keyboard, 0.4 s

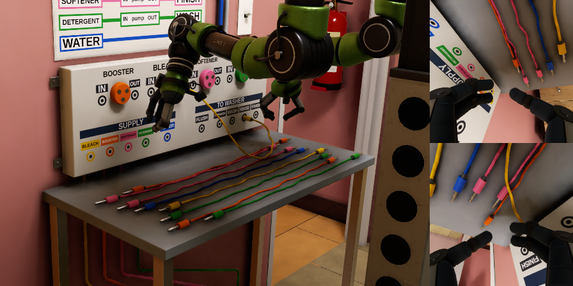R 212 440 1750, -12 94 32, -99 -11 -5, 26, tips 0 -23 130, 12 21 130, -12 21 131. L -132 368 1339, -41 90 16, 19 25 -95, 23, tips 0 21 130, 12 -20 131, -12 -20 130. Base. Camera 530, 1 29 96, 100 -4 0

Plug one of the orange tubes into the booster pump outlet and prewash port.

R> d6 f25 w14 e16 L> a17 f60 s9 k1 q15 l3
